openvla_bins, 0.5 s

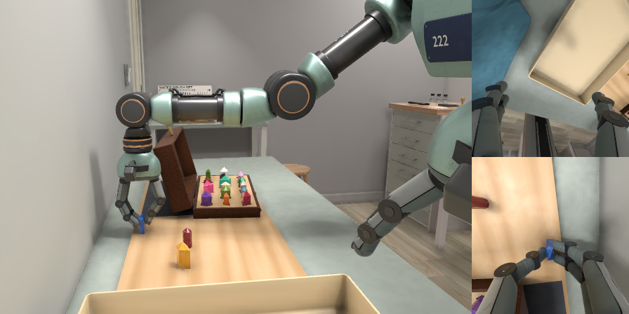R -204 131 829, 0 98 21, -100 1 -5, 6, tips 0 -12 145, 12 11 147, -12 11 147. L 161 101 283, -4 89 46, -64 -38 67, 126, tips 0 75 145, 12 -74 147, -12 -74 147. Base. Camera 348, 0 -98 -21

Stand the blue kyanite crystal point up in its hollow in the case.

132 90 120 128 121 127 0 128 129 128 128 127 128 128 127 128 128 128 128 128 128 128 255 128 128 128 128 128 128 128 128 128 128 128 128
